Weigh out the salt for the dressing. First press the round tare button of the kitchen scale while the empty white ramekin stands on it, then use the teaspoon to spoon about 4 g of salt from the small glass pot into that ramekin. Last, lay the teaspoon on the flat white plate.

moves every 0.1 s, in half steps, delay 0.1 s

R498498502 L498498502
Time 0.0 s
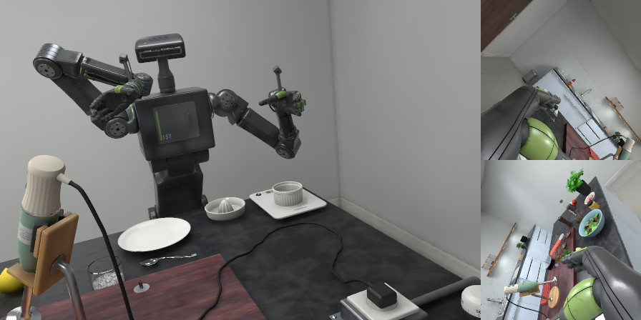C516 R401528544533501406409526468096t515488623i521606624m504606625r487607622l472604602e341497593 L518549568445499416416502555096t515512623i521394624m504394625r487393622l472396602e531611668

Lt507496501i500497499m500499500
Lt537474501i501491496m500491499r500496499
Lt558443487i503475486m500478495r499487495l497496497
Lt551417467i505469479m500461482r497472485l494491493
Lt512410453i505470475m500464479r495469480l490484486
Lt487436463m501480487l491484485
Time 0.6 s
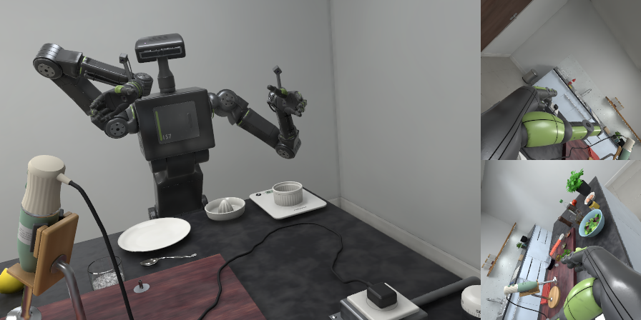C516 R401528544533501406409526468096t515488623i521606624m504606625r487607622l472604602e341497593 L518549568445499416416502555075t573462613i524373613m504371620r486379616l470394601e531611668

Li501496496m501493494r498491492l494492492
Lt488490496i499502502m500501500l497497497
Lt494506506i493525519m499526515r500510508l499501500
Lt491521512i490559528m499572516r502552520l502523512
Lt482535511i492580521m501598481r506591498l510563506
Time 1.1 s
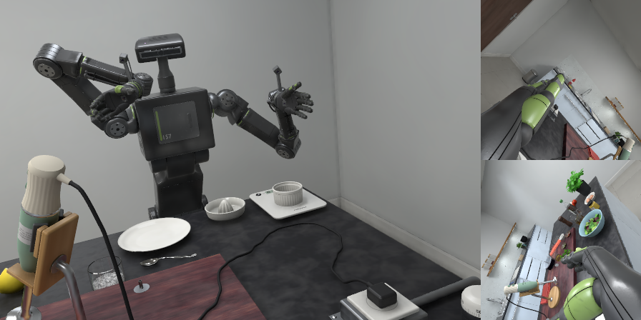C516 R401528544533501406409526468096t515488623i521606624m504606625r487607622l472604602e341497593 L518549568445499416416502555025t559400578i524365606m504356610r483360603l461382591e531611668

Lt471544500i497566507m503577455r507587459l515575477
Lt472537494i500536498m502536454r505551450l512553456
Lt481524495
Lt491510497i500504499l503502484
Lt495503496m500500498r500500494l501500495
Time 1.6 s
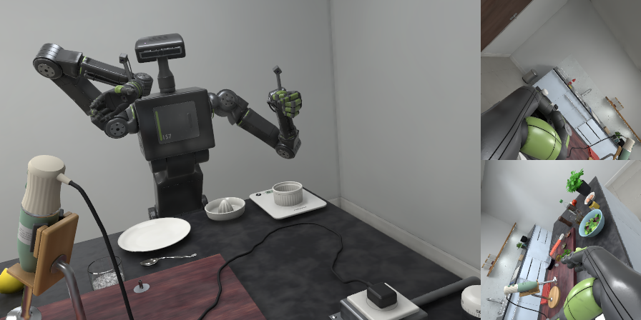C516 R401528544533501406409526468096t515488623i521606624m504606625r487607622l472604602e341497593 L518549568445499416416502555000t526452584i516446626m506456576r490460572l477461565e531611668

L498498502500500498500t497502498
L496500501501502496500t499501499i501503499
L492506499500504490500t499501499
L490512498501504484500
L488518496502506478500
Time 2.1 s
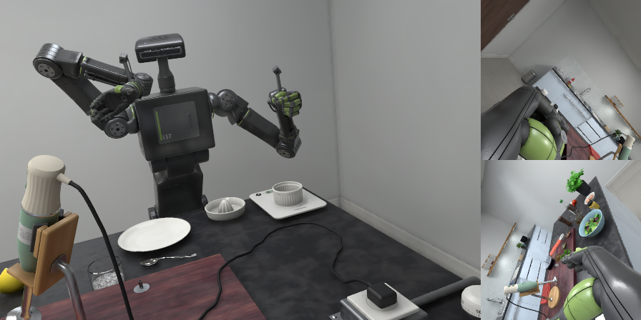C516 R401528544533501406409526468096t515488623i521606624m504606625r487607622l472604602e341497593 L517550568444501417417505556000t522455581i517451625m506456574r490460566l478461560e532611669

L487524496500510474500
L485528495501512470500
L483528495502512466500i500501500
L481528493502510466500
L481528493502510466500
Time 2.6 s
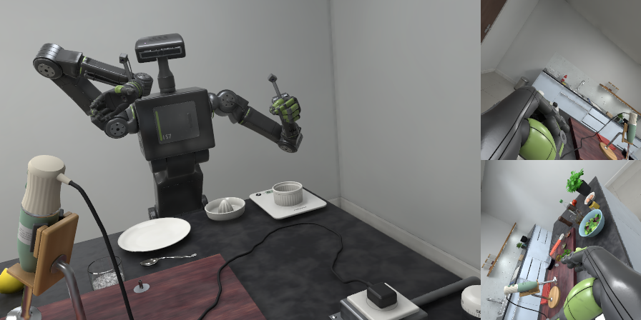C516 R401528544533501406409526468096t515488623i521606624m504606625r487607622l472604602e341497593 L514557566439517423427525563000t521456580i518452625m506456574r490460566l478461560e535606676

L481528495502512466500
L481528495502512466500
L481528493502512466500
L481528493502512466500
L481528493502512466500
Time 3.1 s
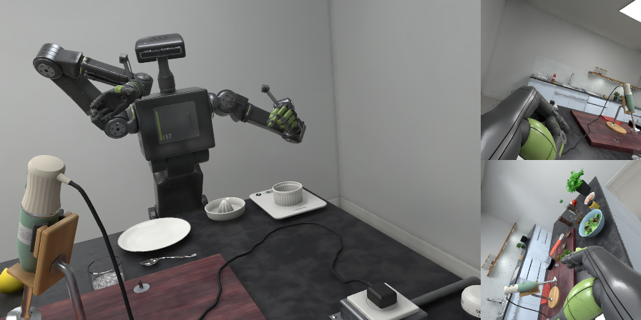C516 R401528544533501406409526468096t515488623i521606624m504606625r487607622l472604602e341497593 L509567564440538429445545570000t521456580i518452624m506456574r490460566l478461560e540598680

L481528495501512468500
L481528495501510468500
L479528494502510466500
L479528494502512466500
L479528493502512466500
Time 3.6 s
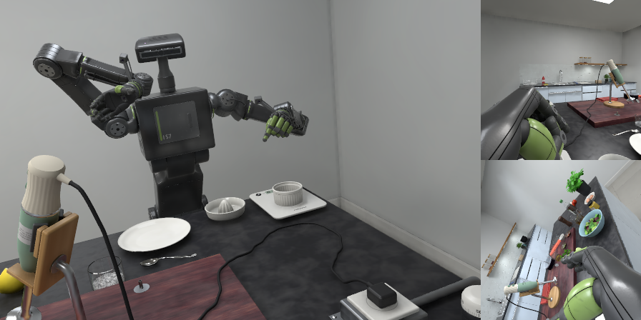C516 R401528544533501406409526468096t515488623i521606624m504606625r487607622l472604602e341497593 L504576563448557436470558576000t521456580i518452624m506456574r490460566l478461560e544591679

L479532493502512466500
L479536494502512466500
L479544494502512466500
L477552494502510466500
L477560494501510468500
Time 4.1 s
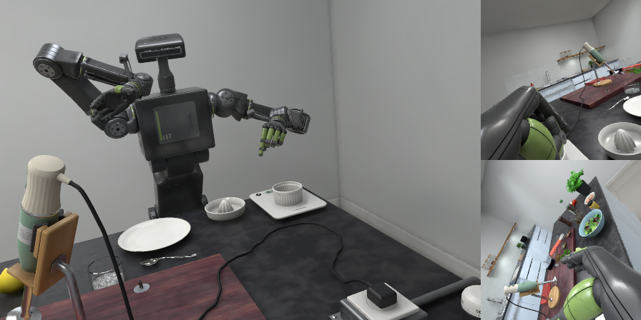C516 R401528544533501406409526468096t515488623i521606624m504606625r487607622l472604602e341497593 L500587560462572442499562578000t521456580i518452624m506456574r490460566l478461560e545589675

L479564494501512468500
L483560495501510472500
L484550497502508478500e500502490
L488536500501506484500e503492492
L494520501500502490500e503490494
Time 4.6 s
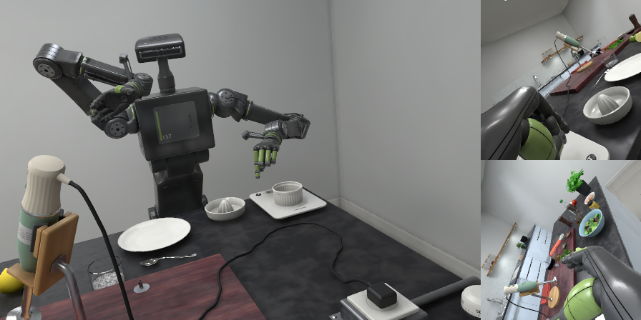C516 R401528544533501406409526468096t515488623i521606624m504606625r487607622l472604602e341497593 L495604559478581445522559578000t521456580i518452624m506456574r490460566l478461560e543593671

L496510501501500494500
hold
hold
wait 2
L498496502
L495494503
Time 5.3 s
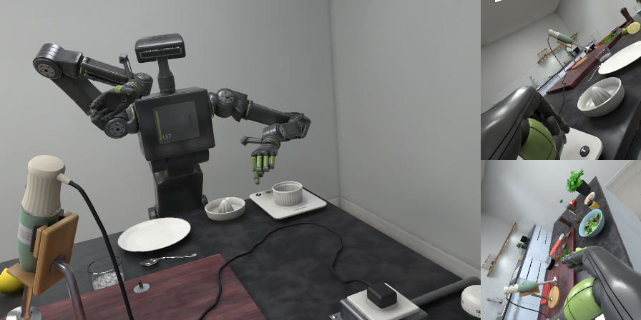C516 R401528544533501406409526468096t515488623i521606624m504606625r487607622l472604602e341497593 L495607559482582446526557578000t521456580i518452624m506456574r490460566l478461560e544592671

hold
L498496502
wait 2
L497504504
L499510508
L498520512
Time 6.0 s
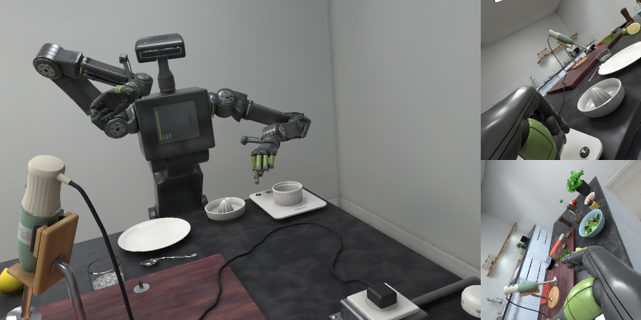C516 R401528544533501406409526468096t515488623i521606624m504606625r487607622l472604602e341497593 L494607559482582446526557578000t521456580i518452624m506456574r490460566l478461560e544592671

L498528512
L498530510
L499526508
L497520506
L497516504
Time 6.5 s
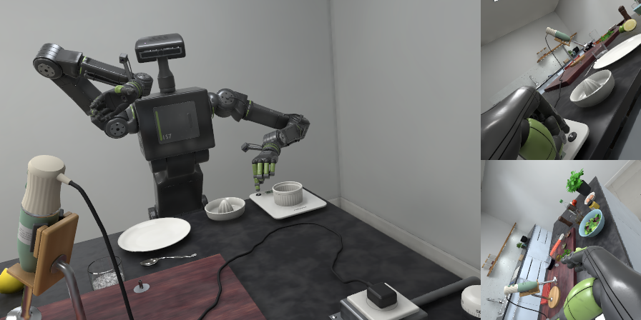C516 R401528544533501406409526468096t515488623i521606624m504606625r487607622l472604602e341497593 L494614561482582446526557578000t521456580i518452624m506456574r490460566l478461560e543594674

L498512502
L500508502
hold
hold
Li499500500
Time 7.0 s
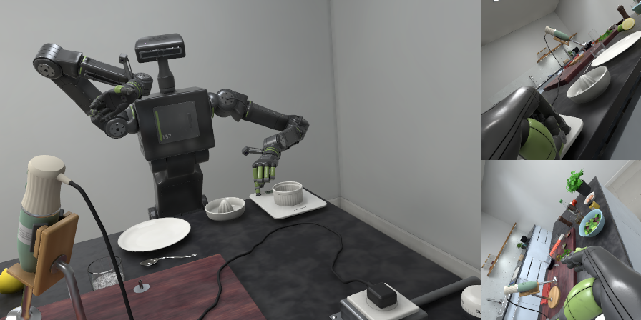C516 R401528544533501406409526468096t515488623i521606624m504606625r487607622l472604602e341497593 L494617561482582445526558577000t521456580i517452625m506456574r490460566l478461560e542595675

hold
L498500500
L500484500i500501500
L500462500
L498430500
L496408501
L498418502
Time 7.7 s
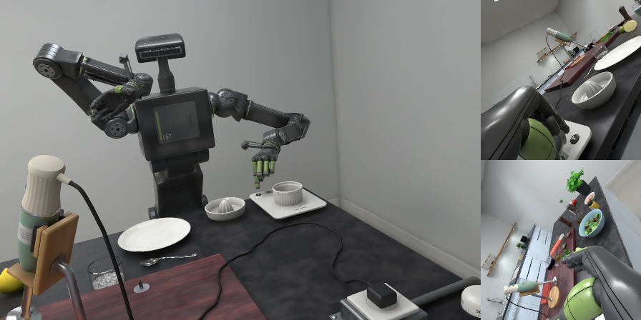C516 R401528544533501406409526468096t515488623i521606624m504606625r487607622l472604602e341497593 L494609561482582446526557578000t521456580i517453624m506456574r490460566l478461560e544592673

L498444502
L498472502
hold
hold
hold
hold
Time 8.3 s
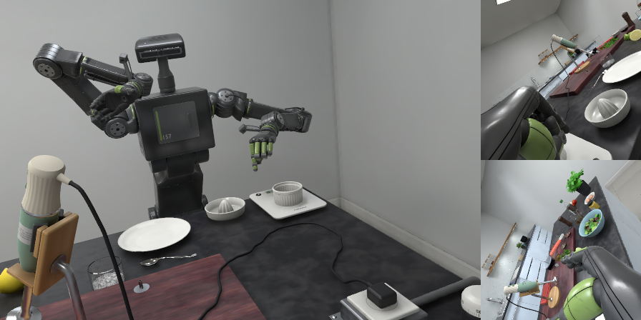C516 R401528544533501406409526468096t515488623i521606624m504606625r487607622l472604602e341497593 L494597561482582446526557578000t521456580i517453624m506456574r490460566l478461560e546587671

Rm500499500
Ri498500500m500485500r500492501l500499501
Ri496500500m500453485r500462496l502480507
Ri495500500m501444465r502437471l505448498
Rm502457453r502445450l507437472
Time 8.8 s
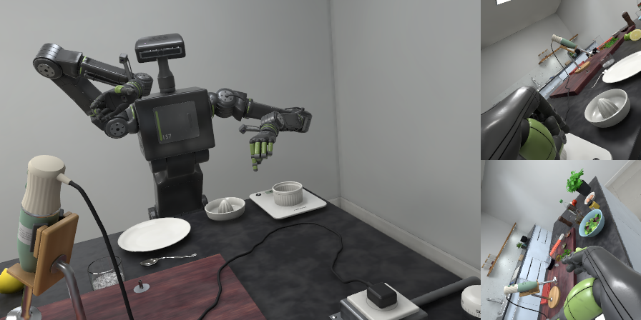C516 R401528544533501406409526468093t515488623i519606624m504587624r487594623l472600605e341497593 L494597561482582446526557578000t521456580i517453624m506456574r490460566l478461560e546587671

Ri498500500m502481463r502472451l505457452
Rr501495471l503484462
Rl500501482
Rl500501495
R498500502t500511501i499489501r500500499l500501496 L501496504
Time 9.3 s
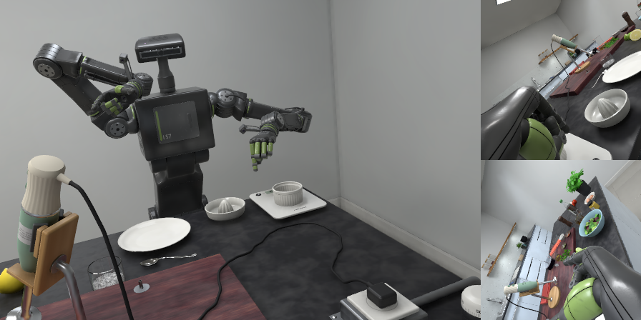C516 R401528544533501406409526468072t515488623i516605624m506543575r490540567l479538563e341497593 L494597561482582446526557578000t521456580i517453624m506456574r490460566l478461560e546587671

R500502500504500503500r500500499 L507494509
R501506494509500506500t500513501i500487501 L517492517500496500500
R504512490513500510500t500510497i500487490 L530490527500492500500
R507520485518502513500t500512490i500487486 L545486538502488500500
R511526480523502518500t501513483i501489483 L557484548502484498500
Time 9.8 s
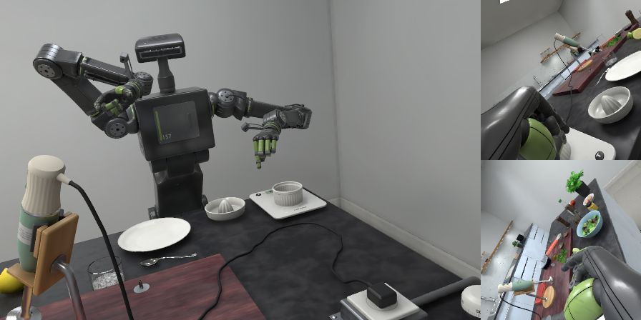C516 R402530543533508406408524470049t515502624i515589624m506543575r490540566l478539559e341497593 L499596564483582445524557579000t521456580i517453624m506456574r490460566l478461560e547583676

R512528476527502521500t501509485i502491490 L568482554504482499500
R512530474529502521500t501511491i502490496 L574480557504482499500
R513530472529502521500t500511496i501490499 L578482555502484498500
R513532472529502521500t501510499i500495500 L579484551502484498500
R513532472529500521500t501508499i501495500 L584486546504484501500
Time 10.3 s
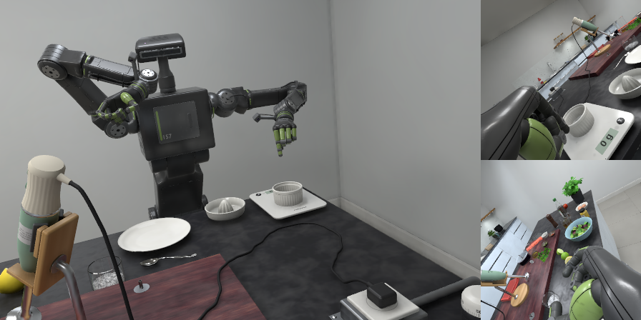C516 R406540536527537411404513476022t517520607i517571608m506543575r490540566l478539559e347499588 L518592578493584446512554583000t521456580i517453624m506456574r490460566l478461560e547558697

R511534469531496519500t500500499i501496498m500500499r500500499e523506483 L586488542504486501500
R513536468531494519500t499497500i500497500r501500500 L587490540502486498500
R513536468530492517500t500500501r500500501 L587490540502486498500
R514536466530490515500r500500501 L585492538502486498500
R512538465532488515500t501503500 L581492536504488499500
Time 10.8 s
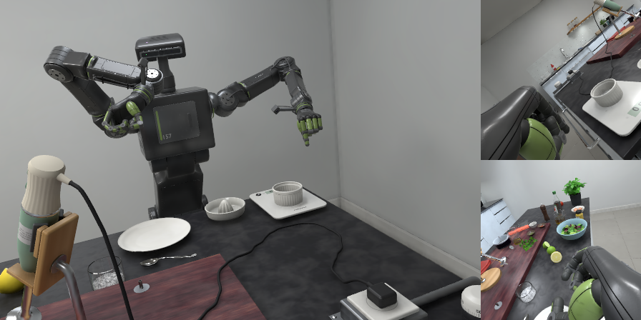C516 R410551528520565427403501475015t517524606i517566607m506543574r490540566l478539559e354501582 L543590590500585448500552585000t521456580i517453624m506456574r490460566l478461560e539533705

R514538466530488515500t501508497i502492497m500500499r500500498l500500499 L574492530502490500500
R514540466528486515500t500502499i500501500m500500501r500500499l501500500 L559492526502490500500
R514540464528482515500i500501500 L541494519
R514540464526480512500r500500501l500500501 L526496514500496498500
R514540466522478512500 L513496508500496498500
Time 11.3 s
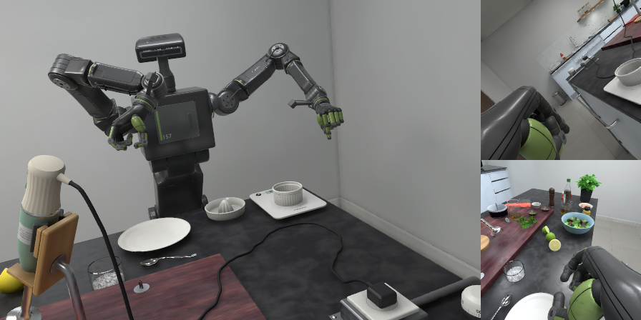C516 R414563518516585451408496462009t517530606i518564607m506543574r490540565l479539559e359507575 L561589597504586450492550586000t521456580i517453624m506456574r490460566l478461560e534521702

R514542466520474511500
R514542464520472511500
R514540464518472511500
R514536466516470511500
R515532468515470510500
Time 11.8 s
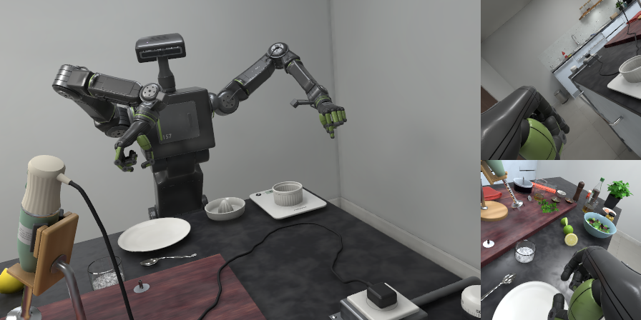C516 R419575509515595473420496440010t517529606i518565607m506543575r490540566l478539560e363515568 L563588598506587450491550586000t521456580i517453624m506456574r490460566l478461560e534520702

R515528470510468512500
R513522472508466511500
R512518474506466511500
R512516474504466513500
R512516474502466512500
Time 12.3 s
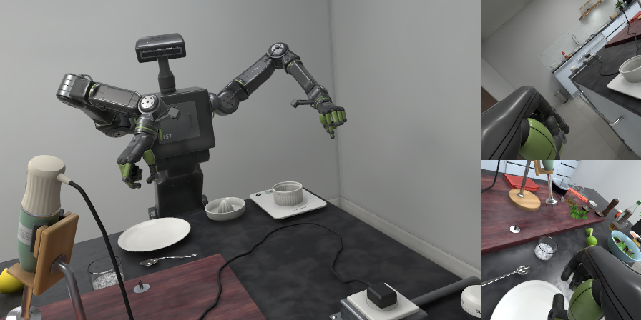C516 R423583501509599487442495418010t517529606i518565607m506543575r490540566l478539560e366522564 L563589598506587450491550586000t521456580i517453624m506456574r490460566l478461560e534521702

R513514472502466511500 L498498502
R512518474504466511500
R512524474502466512500
R514532474498468512500e508532487
R514538474494468511500e509536485
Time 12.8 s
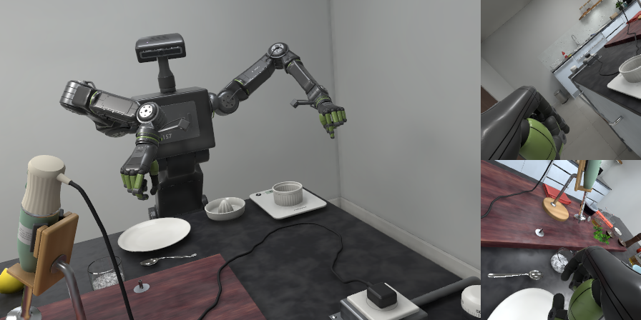C516 R427589493500600492472492404010t517529606i518565607m506543575r490540566l478539560e369527562 L563589598506587450491550586000t521456580i517453624m506456574r490460566l478461560e534521702

R512548474492468513500e508536487
R512556476488468512500
R512562478488468512500
R512560478488468510500e503552484
R512552478489472508500e500550488
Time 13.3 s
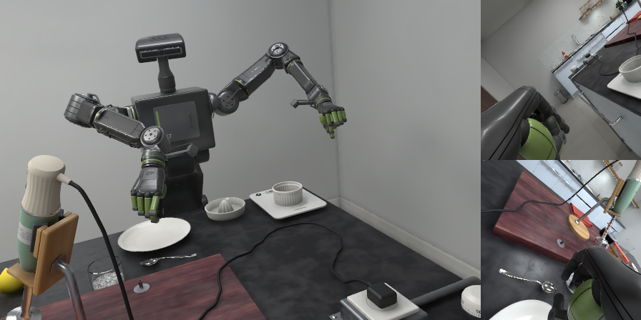C516 R431603486491598483504483401010t517529606i518565607m506543575r490540566l478539560e371537558 L563589598506587450491550586000t521456580i517453624m506456574r490460566l478461560e534521702

R507544481489478506500
R506532489491482505500
R503520494495490503500
R501508496498496502500
R498502500
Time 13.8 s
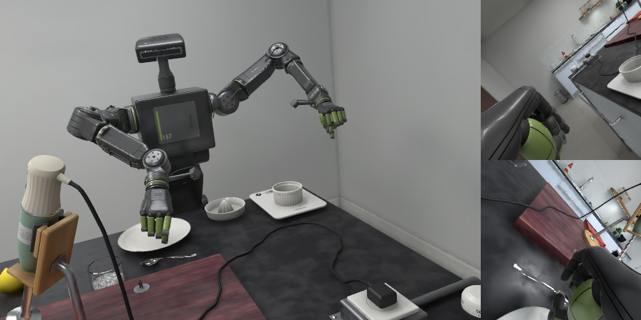C516 R434614481489596473524476406010t517529606i518565607m506543575r490540566l478539560e372545556 L563589598506587450491550586000t521456580i517453624m506456574r490460566l478461560e534521702

hold
hold
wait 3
R496496501
R493496503
R495496503
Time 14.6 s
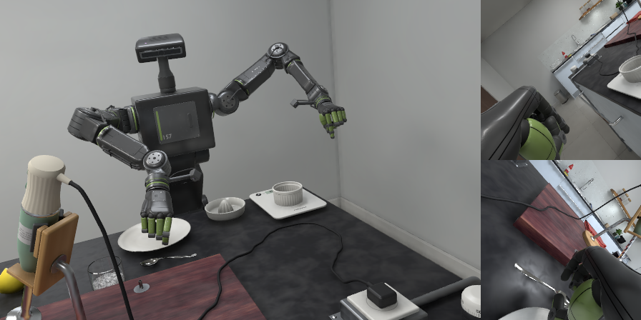C516 R434614480489596473524476406010t517529606i518565607m506543575r490540566l478539560e372546556 L563589598506587450491550586000t521456580i517453624m506456574r490460566l478461560e534521702

hold
hold
R503504496502500500500
R509512493504500501500
R520522491508500501500
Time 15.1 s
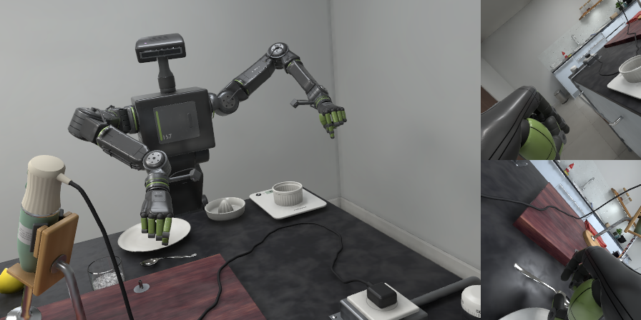C516 R434615480488596474524477406010t517529606i518565607m506543575r490540566l478539560e372546556 L563589598506587450491550586000t521456580i517453624m506456574r490460566l478461560e534521702

R524528488510500502500
R518528491508500501500
R509524495506500501500
R500522500504500501500t501499501
R498522502502502500500
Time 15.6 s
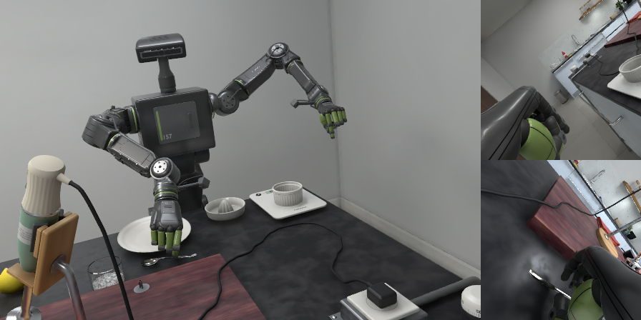C516 R439622478487597481524485404010t517530606i518565607m506543575r490540566l478539560e381553556 L564589598506587450491550586000t521456580i517453624m506456574r490460566l478461560e534521702

R498516502502502500500
R496512501
Rt500497501
hold
R495502503t500496502
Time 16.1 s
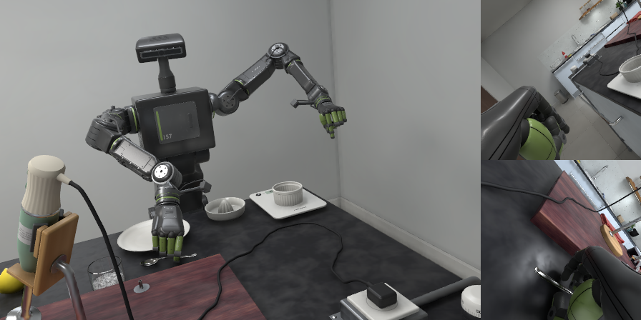C516 R440624478487598483524487404009t518530605i518565607m506543575r490540566l478539560e383555556 L563589598506587450491550586000t521456580i517453624m506456574r490460566l478461560e534521702

hold
Rt500502502i500496501
Rt500503501
R496500501i501495500
Rt500503500i501494499
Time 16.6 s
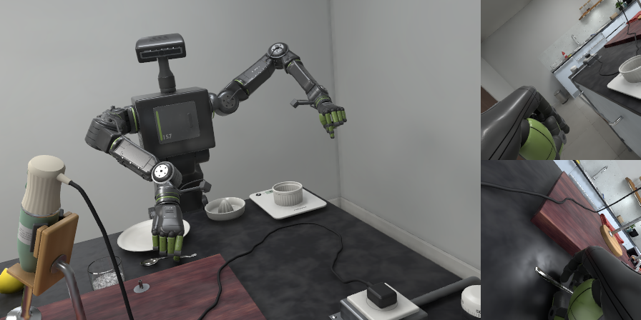C516 R440624478487598483524486404006t518532606i518562608m506543575r490540566l478539560e383555556 L563589598506586450491550586000t521456580i517453624m506456574r490460566l478461560e534521702

Ri501495500
Rt500502500i500495500
Rt500502500i500495500
Rt500503501i500495500
Ri500495500
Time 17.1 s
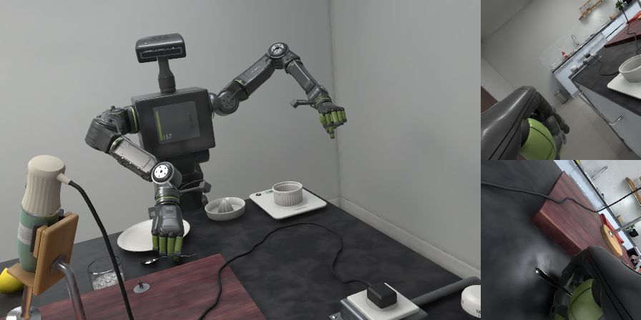C516 R439625478487598483524486404000t517535606i519555608m506543575r490540566l478539560e383555556 L563589598506587450491550586000t521456580i517453624m506456574r490460566l478461560e534521702

Rt501503498i501496497m500500499r500500499l501500499
R496500501t501508495i502492494m500500497r500500497l501500497
Rt502512492i503488491
Rm500500497r500500497
Rt501512494i502488493m500500497r500500497l501500498
R498498502t501510496m500500497r500500497l501500498
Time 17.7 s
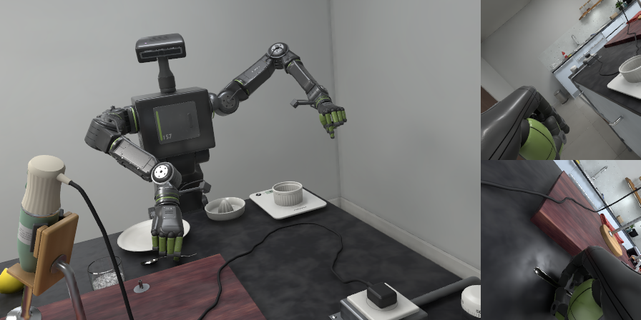C516 R439624478487598483524486404000t518538604i519552607m506543572r490540563l479539557e383555556 L563589598506587450491550586000t521456580i517453624m506456574r490460566l478461560e534521702

R498496502t501508497i502492496m500500497r500500497l500500498
R498490502t501504499i501495498m500500497r500500497l500500498
R496482501496498499500t500501500i500498500r500501498l500501499
R495470503492498499500m500501499r499502500
R497462504488498496500t500502499i500499499l500501500
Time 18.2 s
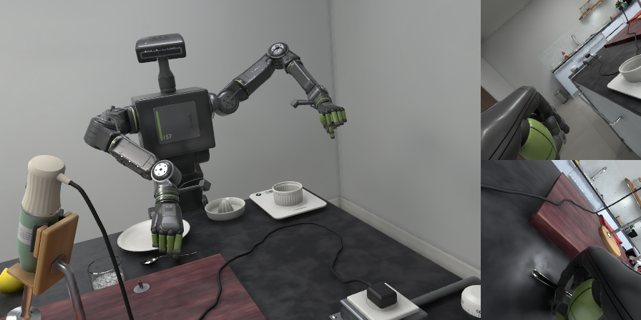C516 R439622478487597482524485404000t518537605i519551607m507543567r490540559l479540554e382554556 L563589598506587450491550586000t521456580i517453624m506456574r490460566l478461560e534521702

R497456504487498496500
R495458503486498498500
R497468504490498498500
R498480502494498499500
R498490502
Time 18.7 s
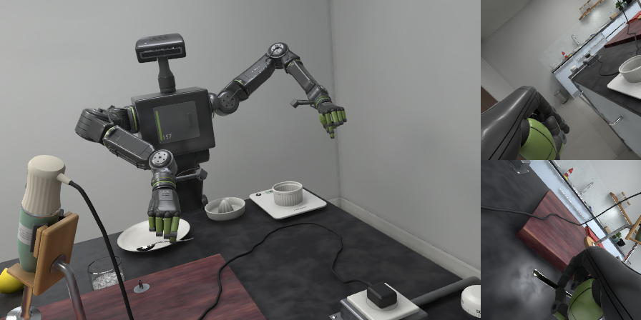C516 R439613478489595471526474407000t518537605i519552607m507544567r490542560l479541554e377547556 L563589598506587450491550586000t521456580i517453624m506456574r490460566l478461560e534521702

R498494502
hold
hold
R494490499501502496500
R492480497502502490500
